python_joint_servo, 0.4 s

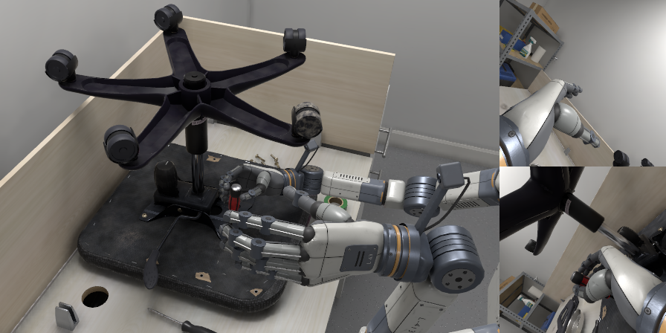R joints 44 18 -22 50 138 -40 -15, 643 -88 214, 17 97 17, 97 -19 12, 27, tips 15 23 124, 19 65 125, 5 65 125, -14 65 121, -28 62 109. L joints 72 25 10 121 10 -99 75, 468 314 580, 94 -33 -7, -34 -90 -28, 96, tips 15 12 123, 21 -106 124, 4 -106 125, -13 -107 122, -28 -104 102. Torso joints 500. Camera 344 779 1033, 23 -74 -63, -95 -32 3
right.servo_j([0.760, 0.322, -0.382, 0.877, 2.406, -0.705, -0.270])
right.gripper.move(0.027)
right.move_thumb(0.015, 0.023, 0.124)
right.move_index(0.019, 0.065, 0.125)
right.move_middle(0.005, 0.065, 0.125)
right.move_ring(-0.014, 0.065, 0.121)
right.move_little(-0.028, 0.062, 0.109)
left.servo_j([1.261, 0.429, 0.177, 2.116, 0.182, -1.724, 1.305])
left.gripper.move(0.096)
left.move_thumb(0.015, 0.012, 0.123)
left.move_index(0.021, -0.106, 0.124)
left.move_middle(0.004, -0.106, 0.125)
left.move_ring(-0.013, -0.107, 0.122)
left.move_little(-0.028, -0.104, 0.102)
torso.move(0.500)

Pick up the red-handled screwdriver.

right.servo_j([0.753, 0.269, -0.364, 0.883, 2.429, -0.688, -0.287])
right.gripper.move(0.060)
right.move_thumb(0.015, 0.009, 0.124)
right.move_index(0.020, 0.085, 0.125)
right.move_middle(0.004, 0.084, 0.125)
right.move_ring(-0.012, 0.084, 0.122)
right.move_little(-0.027, 0.085, 0.109)
left.servo_j([1.262, 0.429, 0.176, 2.115, 0.182, -1.724, 1.305])
